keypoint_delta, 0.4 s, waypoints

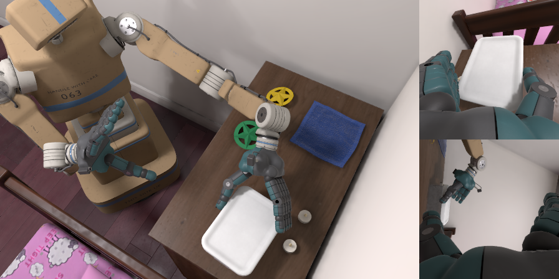R -246 909 479, 96 -27 -6, -25 -93 29, 156, tips 0 -124 161, 43 121 166, 14 121 166, -14 121 166, -43 121 166. L 61 1030 331, -24 48 -84, -90 21 38, 156, tips 0 92 178, 43 -94 183, 14 -94 183, -14 -94 183, -43 -94 183. Camera 1126, -5 88 48, 100 5 0

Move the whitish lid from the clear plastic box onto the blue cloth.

R500500500t500500500i500501499m500501499r500501499l500501499 L501484499510497496489502504t500478505i500511504m500511504r500511504l500511504
